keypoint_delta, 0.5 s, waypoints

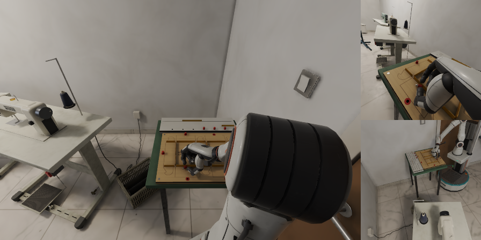R 31 640 475, -40 92 -7, -48 -14 87, 5, tips 24 48 154, 25 88 157, 9 61 105, -14 57 94, -30 55 84. Base. Head -23 36. Camera 1473, 0 59 81, 100 0 0

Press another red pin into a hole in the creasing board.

R500508499498500504502501496t500499500i500500500m500500500r500500500l500500500 B500500500
